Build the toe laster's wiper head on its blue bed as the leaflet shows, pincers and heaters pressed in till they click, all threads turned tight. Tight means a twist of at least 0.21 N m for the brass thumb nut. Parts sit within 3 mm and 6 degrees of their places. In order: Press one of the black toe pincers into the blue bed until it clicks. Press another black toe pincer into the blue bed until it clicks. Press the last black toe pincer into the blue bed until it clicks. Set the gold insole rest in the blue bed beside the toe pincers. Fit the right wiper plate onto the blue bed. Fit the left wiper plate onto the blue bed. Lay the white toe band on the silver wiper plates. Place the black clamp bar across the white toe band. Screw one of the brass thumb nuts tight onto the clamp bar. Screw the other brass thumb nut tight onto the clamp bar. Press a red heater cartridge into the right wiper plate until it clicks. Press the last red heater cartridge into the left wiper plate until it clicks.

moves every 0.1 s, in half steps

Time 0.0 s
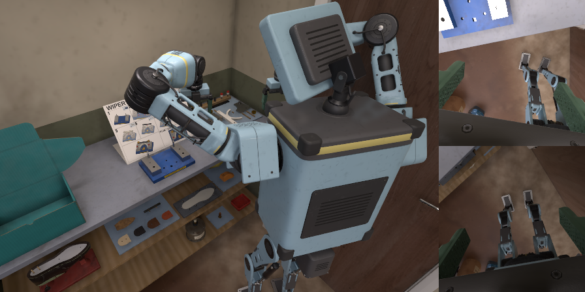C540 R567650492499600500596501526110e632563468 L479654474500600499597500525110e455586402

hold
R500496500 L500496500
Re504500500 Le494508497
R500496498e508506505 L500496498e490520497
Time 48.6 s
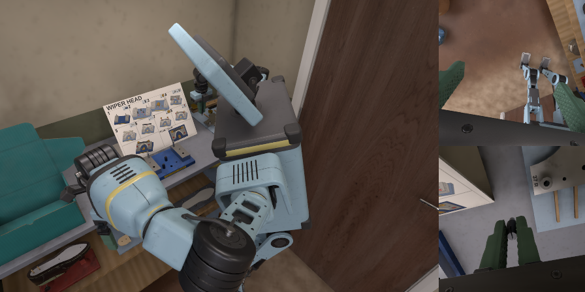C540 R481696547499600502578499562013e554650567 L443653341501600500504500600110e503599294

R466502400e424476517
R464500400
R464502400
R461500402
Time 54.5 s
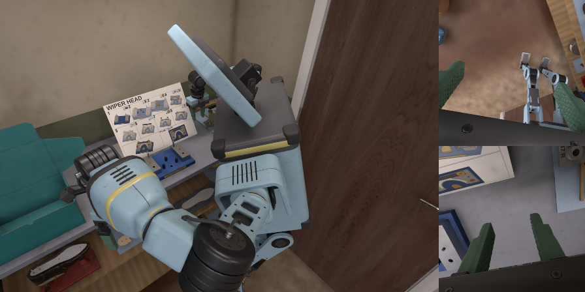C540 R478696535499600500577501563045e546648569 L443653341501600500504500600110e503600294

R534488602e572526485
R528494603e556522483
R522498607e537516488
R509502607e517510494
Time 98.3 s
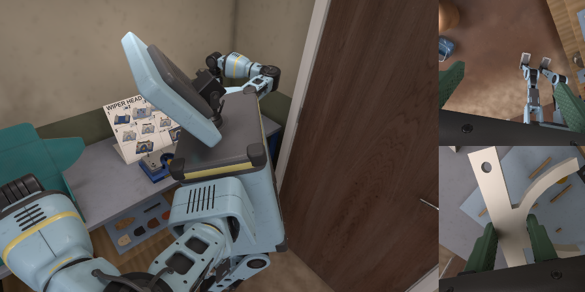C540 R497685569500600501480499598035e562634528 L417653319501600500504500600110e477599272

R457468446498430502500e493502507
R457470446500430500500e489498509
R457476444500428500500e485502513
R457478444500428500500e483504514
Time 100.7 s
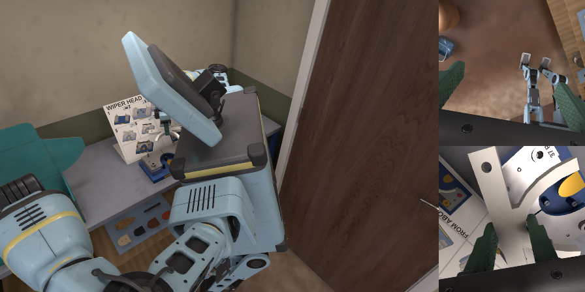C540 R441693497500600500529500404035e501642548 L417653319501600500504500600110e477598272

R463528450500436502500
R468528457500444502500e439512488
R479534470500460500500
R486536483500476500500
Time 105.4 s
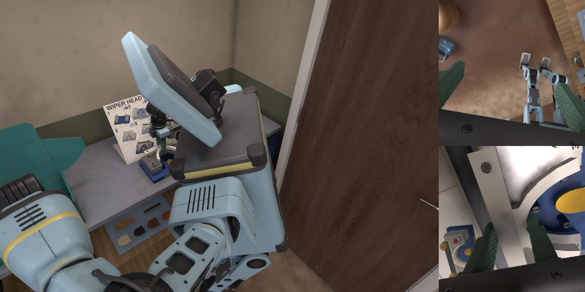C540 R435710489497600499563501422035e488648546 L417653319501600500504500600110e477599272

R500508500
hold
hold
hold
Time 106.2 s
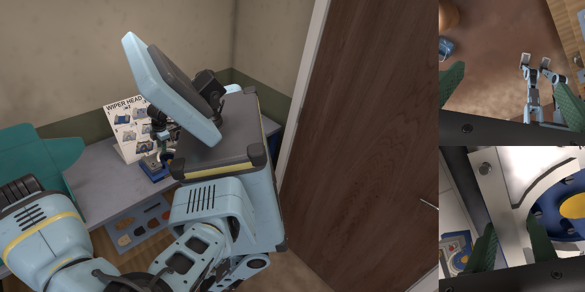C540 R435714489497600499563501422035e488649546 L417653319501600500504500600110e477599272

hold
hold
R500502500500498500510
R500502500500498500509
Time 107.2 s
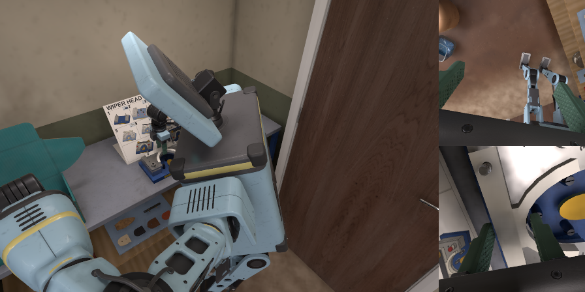C540 R435712489497600499564501423044e488649546 L417653319501600500504500600110e477599272

R509442511500512500500
R520458524500526500489
R534474544500542500500
R545486557498554498500
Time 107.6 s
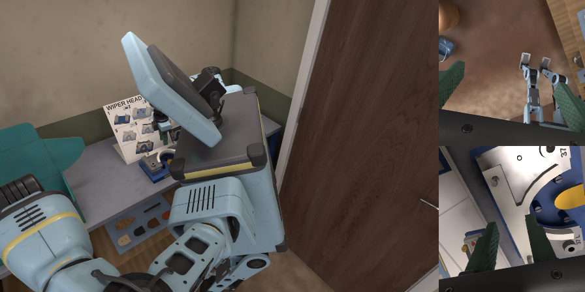C540 R440703494497600499548501412033e497644547 L416653319501600500504500600110e477599272

R554494564498562498500
R556498568500566498500
R556500568498568498500e603480492
R556500568498568498500
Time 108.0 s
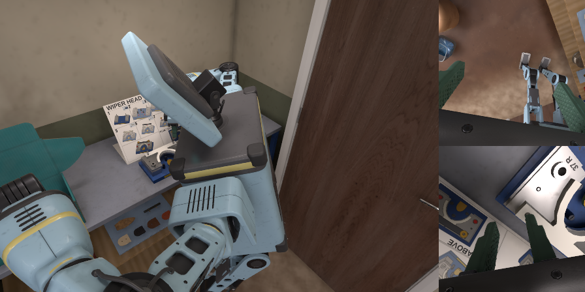C540 R452702508498600499501499400033e519639547 L417653319501600500504500600110e477599272

R555500570500568500500
R557500570500568498500
R556500568500568498500e581484472
R553500570500568498500e577490469
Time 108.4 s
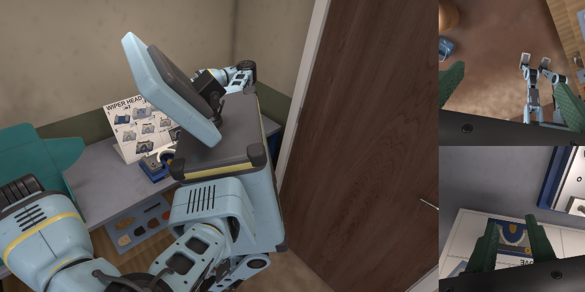C540 R464702523498600499451498413033e539634542 L417653319501600500504500600110e477599272

R553500570500566500500e570488467
R555500570500566498500e559488468
R558498568500568498500e553488467
R556500568500568498500e547490468
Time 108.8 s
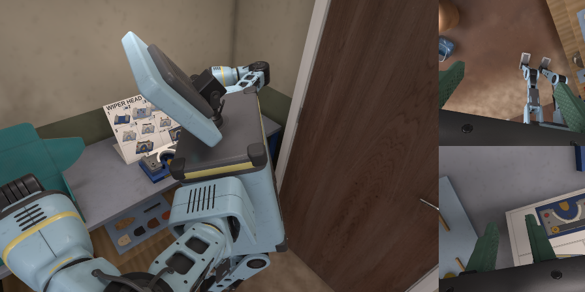C540 R476702538498600499415498448033e552632534 L417653319501600500504500600110e477599272

R555500570500568500500e541492470
R556500568500566500500e535494473
R555500570500568498500e528496479
R555500570500568498500e518496484
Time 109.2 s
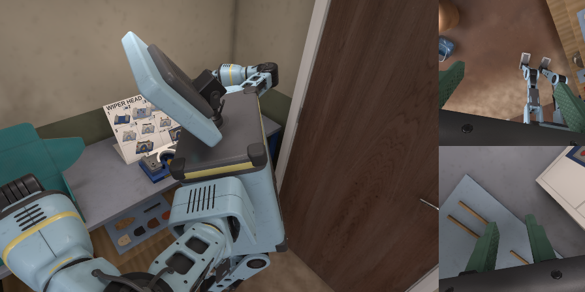C540 R488702553498600500400498497033e560631529 L417653319501600500504500600110e477599272

R553500574500566498500e513498487
R553500578500566498500e507500493
R550500585500566498500e498502502
R545500593500564498500
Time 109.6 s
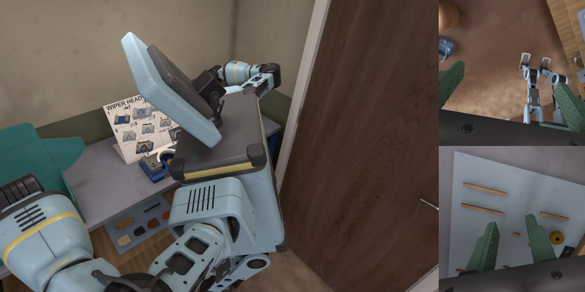C540 R499702568499600499408499540033e562631527 L417653319501600500504500600110e477599272

R533500598502558498500
R522500601502548498500
R504500603502534500500
R490502603502520500500
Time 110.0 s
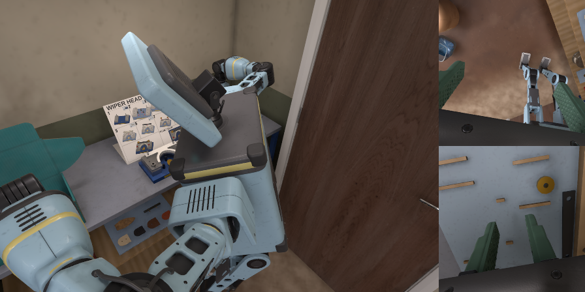C540 R505702589499600499432500573033e553632534 L417653319501600500504500600110e477599272

R476506600
R469514593502502498500
R470538581
R475564566
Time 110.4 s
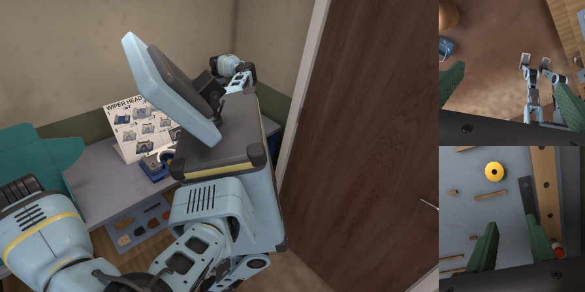C540 R500706612499600499438500578033e534638544 L417653319501600500504500600110e477599272

R484574541
R492570519
R497544508
hold
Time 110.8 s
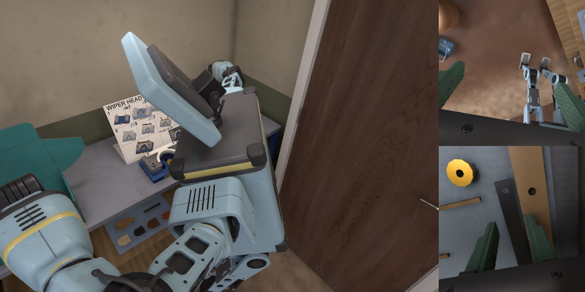C540 R498719617499600500437500578033e522644547 L417653319501600500504500600110e477599272

R500502500
hold
R500502500500498500467
R500518500
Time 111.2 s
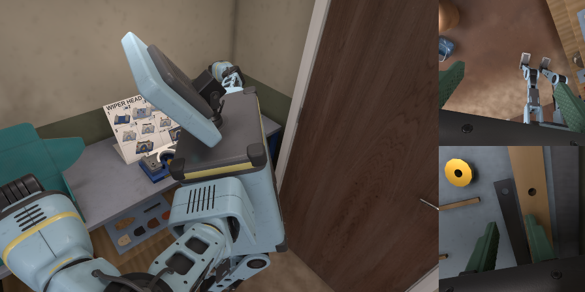C540 R498720617499600500437499577032e522644547 L417653319501600500504500600110e477599272

R500536498
R500534500
R500522502
R500514500
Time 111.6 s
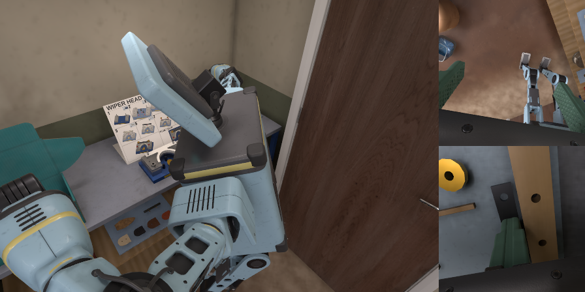C540 R498726617499600500436500577000e518646547 L417653319501600500504500600110e477599272

R500514500
hold
hold
R500514500498500500500
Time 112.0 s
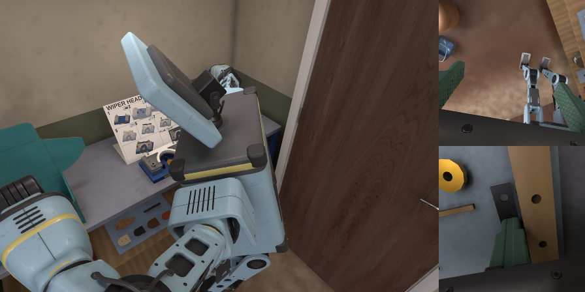C540 R498727617499600500437499577000e517646547 L417653319501600500504500600110e477599272

hold
hold
R502512498
R505510494
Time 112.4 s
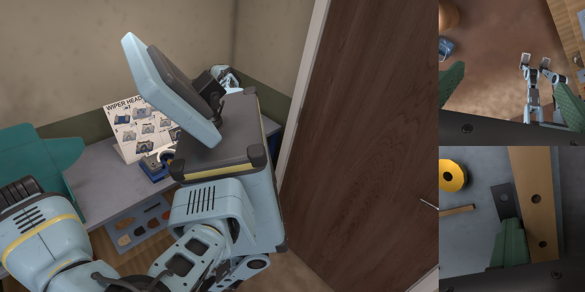C540 R498727617499600500437499577000e517646548 L417653319501600500504500600110e477599272

R507510491
R509510487
R511508487
R509506489500500500533
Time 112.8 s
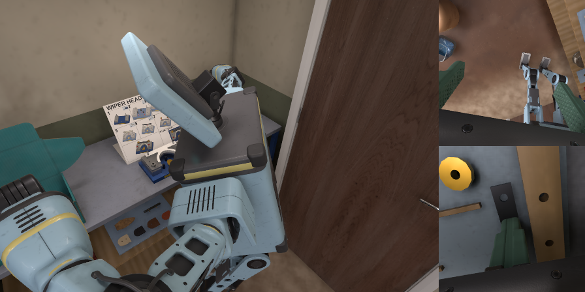C540 R499726616499600500436499577000e521645547 L417653319501600500504500600110e477599272

R507498493
R502486496
R498468500
R496460500
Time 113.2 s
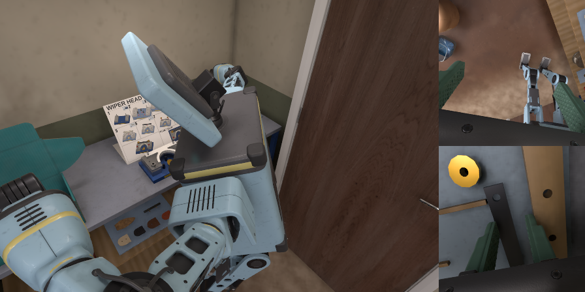C540 R500723615499600500437499577033e525643546 L417653319501600500504500600110e477599272

R498474498
hold
R500500500
hold
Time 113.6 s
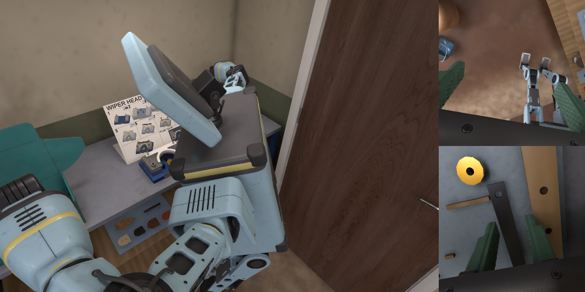C540 R500720615499600500437499577033e527642546 L417653319501600500504500600110e477599272

R500502500
R505514492498500500500
R509528487498498500500
R507536491e506514497
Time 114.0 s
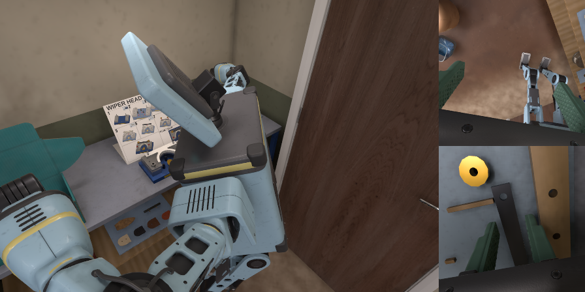C540 R501723613499600499436500577033e527642546 L417653319501600500504500600110e477599272

R502536496
R498524500
hold
R500502500500500500468
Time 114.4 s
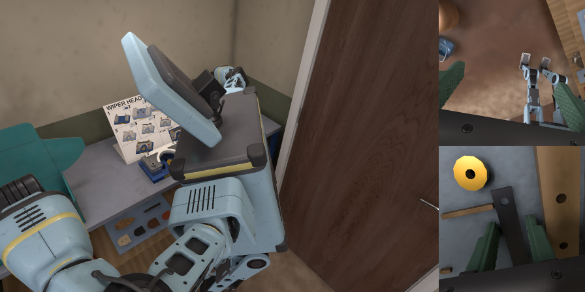C540 R501728613499600499436500577033e526645546 L417653319501600500504500600110e477599272

hold
hold
R502502500
hold
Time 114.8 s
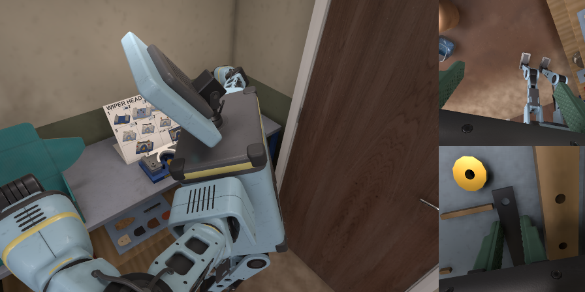C540 R501728613499600499436500577022e526645546 L417653319501600500504500600110e477599272

hold
R500482500
R500458498
R501428492
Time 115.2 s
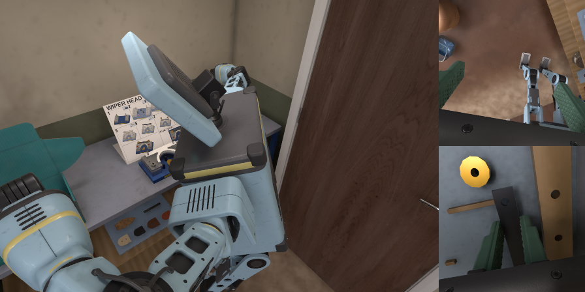C540 R501722612499600499436500577022e528643546 L417653320501600500504500600110e477599272

R500408480
R498408460
R494420439
R492446419
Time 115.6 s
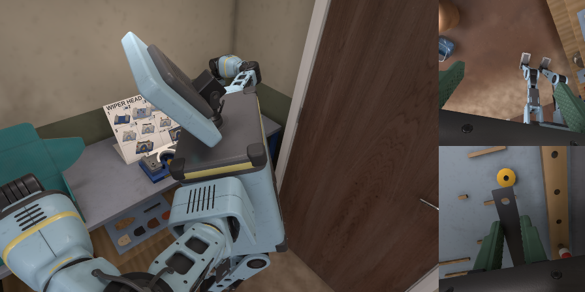C540 R500703603499600500436499577022e541635541 L417653319501600500504500600110e477599272

R492472403
R486490394
R478498393
R470500397e532490477
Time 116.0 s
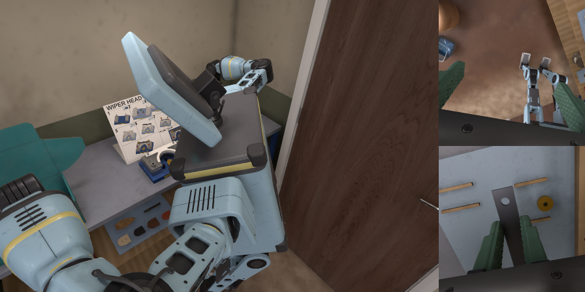C540 R497700580499600500436499577022e553628533 L417653319501600500504500600110e477599272

R462500398
R454500401
R449500403
R445500406e489500507
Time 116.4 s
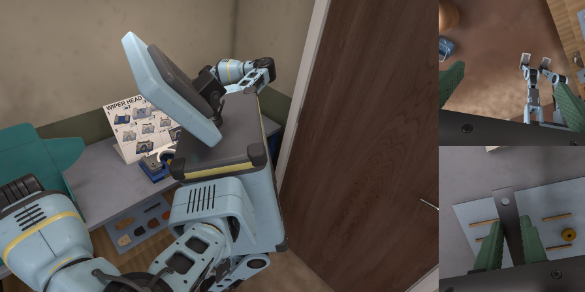C540 R487700559499600500436499577022e556626531 L417653319501600500504500600110e477599272

R441500408e480506516
R436500411
R434500415
R434502415
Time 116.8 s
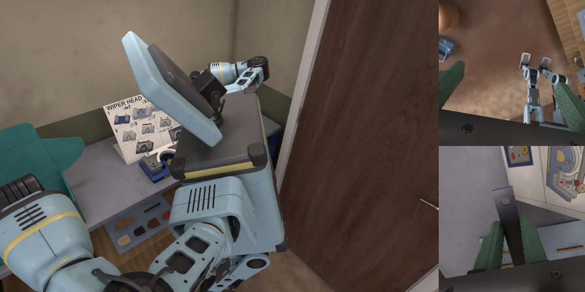C540 R475700543499600500436500577022e549627536 L417653319501600500504500600110e477598272

R434498415
R434498417e432526536
R434498415e422532535
R434498415e408532531
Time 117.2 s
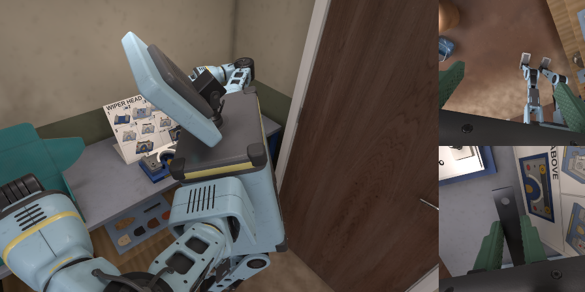C540 R458700522499600500436500577022e534632543 L417653319501600500504500600110e477599272

R434498417e401534528
R434498417e393538522
R434498417
R434500417
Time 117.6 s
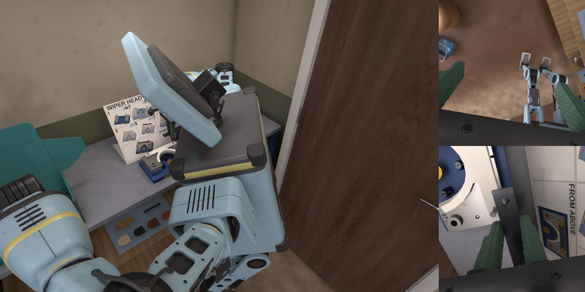C540 R444699504499600500436500577022e510640548 L417653319501600500504500600110e477599272

R434498417
R434500415
R438504419
R452518439e418526476
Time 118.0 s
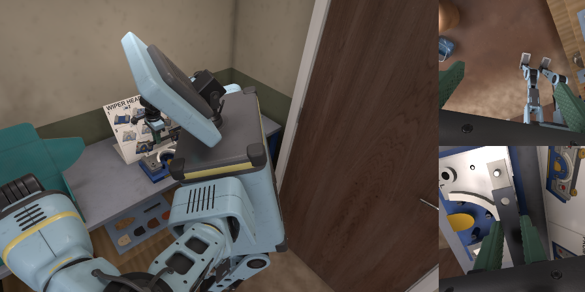C540 R430700487499600499436500577022e485649545 L416653319501600500504500600110e477599272

R471530463e452516481
R488522483
hold
hold
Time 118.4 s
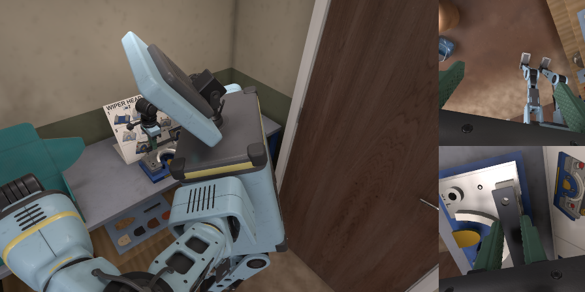C540 R427704484499600499436500577022e478652542 L417653319501600500504500600110e477599272

R500500502
hold
R498506502502500500500
R498510500
R498512500
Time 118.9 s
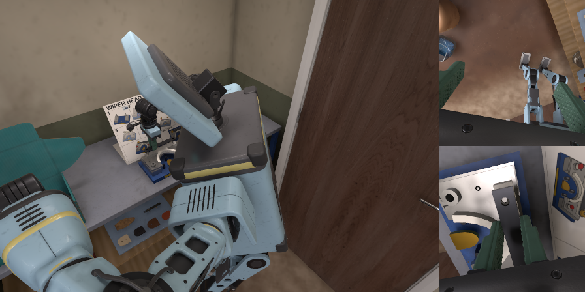C540 R427705484499600500436499577022e478652542 L417653319501600500504500600110e477599272

R500512500
hold
hold
hold
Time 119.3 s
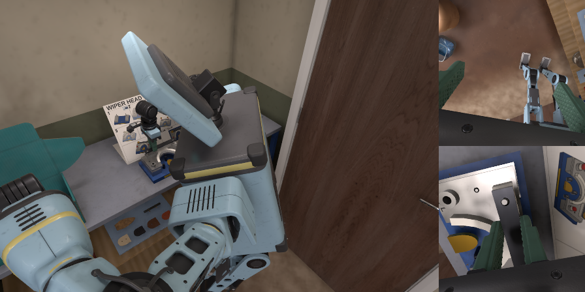C540 R427707484499600500436499577022e478653542 L417653319501600500504500600110e477599272

R500510500
R500520500
R500520500
R500514500
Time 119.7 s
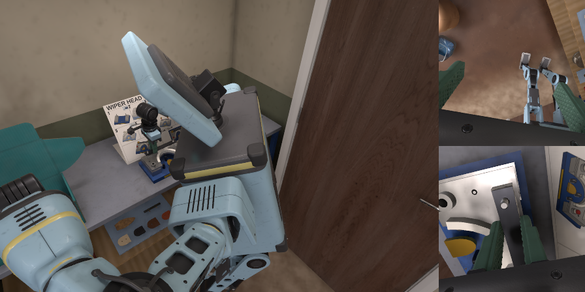C540 R427710484499600500436499577022e478654542 L417653319501600500504500600110e477599272

R500508500
hold
hold
R500498500
R500492500
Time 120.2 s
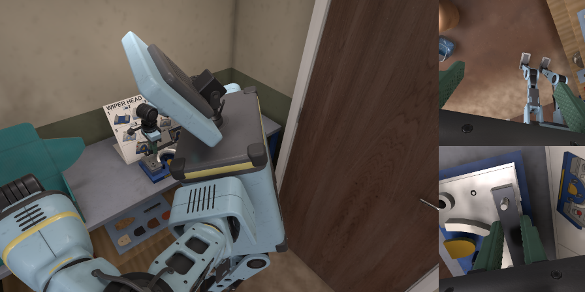C540 R427711484499600500436499577022e478654542 L417653319501600500504500600110e477599272

hold
R500498498
R500506498
R500510500
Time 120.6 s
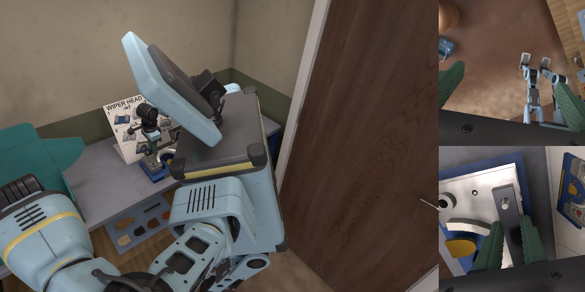C540 R427710484499600500436499577022e478654542 L417653319501600500504500600110e477599272

R500506500500502500500
hold
hold
R500502500500500500510
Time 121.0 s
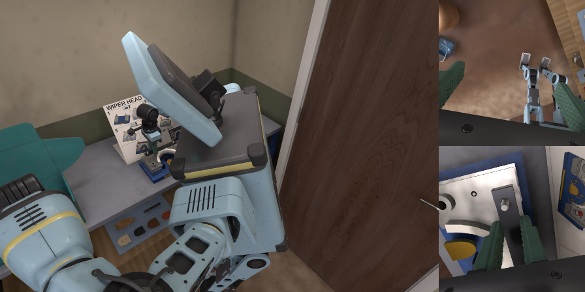C540 R427711484498600500437499577022e478654542 L417653319501600500504500600110e477599272

R500502500500500500509
hold
hold
hold
hold
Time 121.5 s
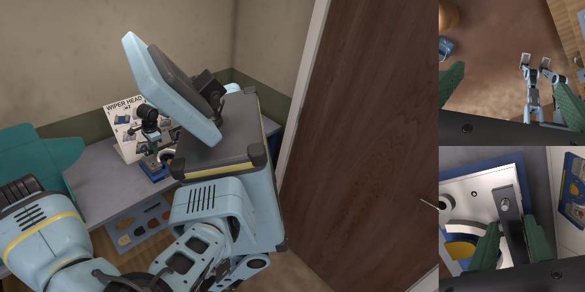C540 R427711483499600500437499577031e478654542 L417653319501600500504500600110e477599272

R504472504
R509446511500498500510
R534452538500494500500
R562474562500490500500
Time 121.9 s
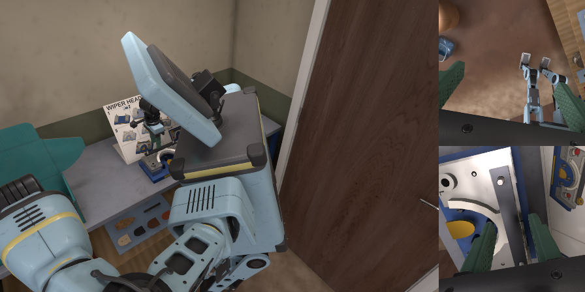C540 R432703489499600500434499575041e483650544 L416653319501600500504500600110e477599272

R577490576500488500500
R579496578500488500500
R577498578500488500500
R577500578500488498500e627452494
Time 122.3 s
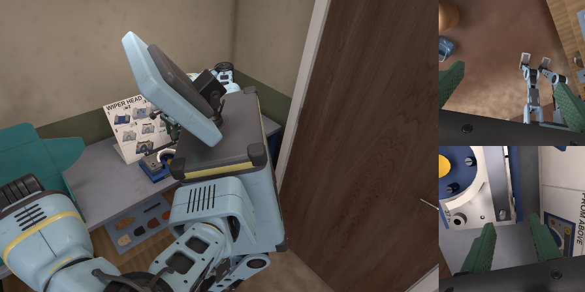C540 R447702504498600500428499570041e510640548 L417653319501600500504500600110e477599272

R579500578500488498500
R579500578500488500500
R579500578500488500500
R577500578500488500500e601464456
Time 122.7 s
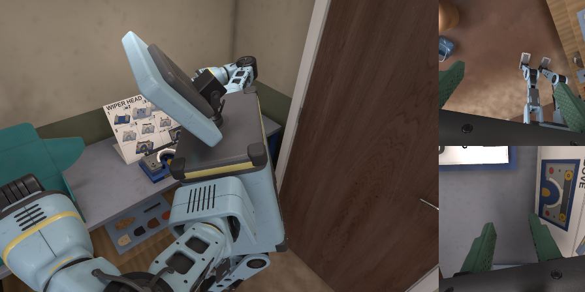C540 R466702523499600499422499562041e536629542 L417653319501600500504500600110e477599272

R577500580500488500500e593472451
R577500580500488500500e579478452
R574498582502488500500e569482453
R570498583502488500500e552488459
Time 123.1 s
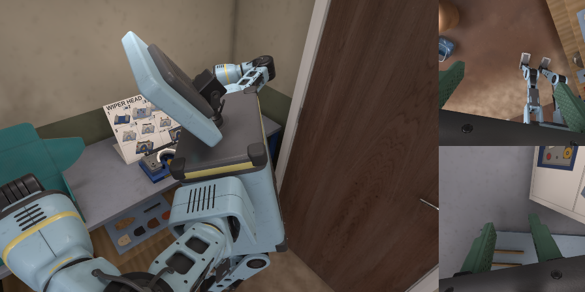C540 R483702540498600499416499555041e555624531 L417653319501600500504500600110e477598272

R564500589500488498500e535494471
R555500594500488498500e522500482
R545500599502488500500e509506495
R534502604500488500500e493512509
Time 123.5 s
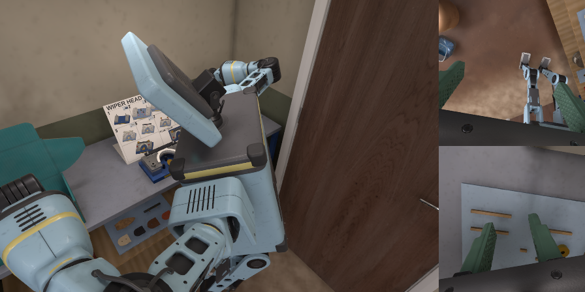C540 R494702561498600499412499547041e560624527 L417653319501600500504500600110e477599272

R518500606500488500500e473516526
R501502609502488498500e460520534
R487504607502488498500
R480512605502490500500
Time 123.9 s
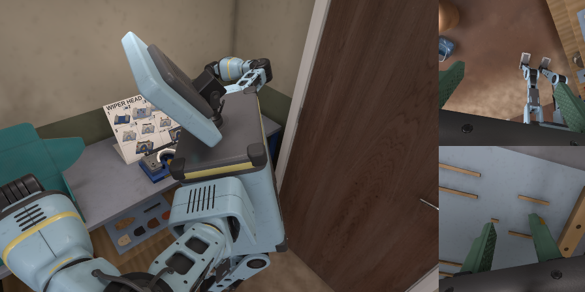C540 R494702584499600499408499539041e552628534 L417653319501600500504500600110e477599272

R481538593502492500500
R485566573502494498500
R490578545502496498500
R492572519502498500500
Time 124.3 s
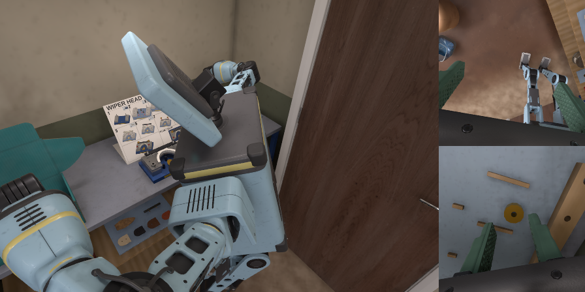C540 R492716598499600499407500536041e539635542 L416653320501600500504500600110e477599272

R495544506
hold
hold
R500500500
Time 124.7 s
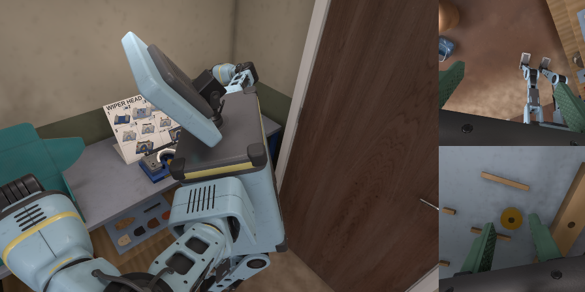C540 R492720598499600499407499536041e537637543 L417653319501600500504500600110e477599272

R500504500
R500514498
R498526498
R498530498
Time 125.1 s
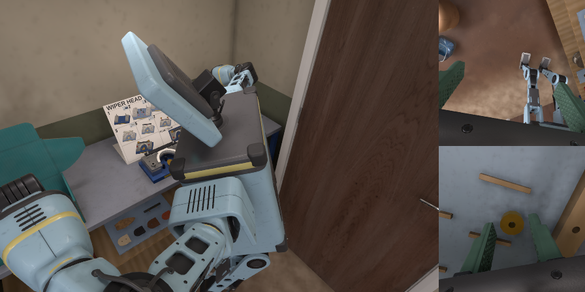C540 R491724598499600499407499536041e536637543 L417653319501600500504500600110e477599272

R498528500500498500500
R500516500
hold
hold
R502500500500500500460
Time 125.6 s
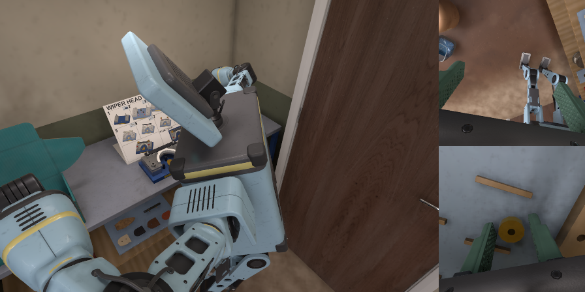C540 R491726597499600499406499535041e535638544 L417653319501600500504500600110e477599272

hold
R500500500
hold
hold
hold
